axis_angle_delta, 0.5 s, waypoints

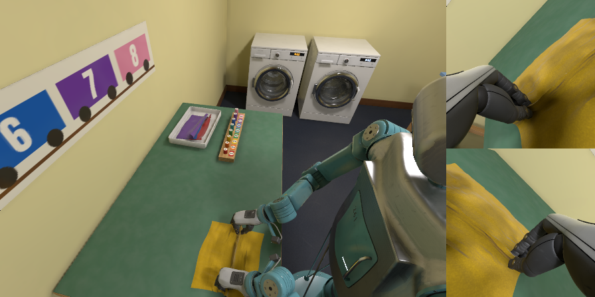R 458 -61 17, 16 0 -99, 99 -3 16, 0, tips 15 35 125, 21 49 125, 4 50 125. L 462 133 18, 16 -1 -99, -99 2 -16, 0, tips 15 -39 125, 22 -51 126, 5 -49 126. Base. Camera 420 374 818, 17 -73 -66, -97 -24 1

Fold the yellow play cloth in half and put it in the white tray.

right position: 0.1 -0.1 0.2; rotation: -0.82 -0.49 0.29 0.1; thumb: 0.1 1.5 -0.5; index: -0.1 -0.8 -0.4; middle: 0.0 -0.4 -0.2
left position: 0.1 0.1 0.2; rotation: 0.90 0.39 0.17 0.1; thumb: 0.2 -1.8 -0.7; index: -0.2 1.2 -0.5; middle: 0.0 0.5 -0.2
base: 0.0 0.0 0.0
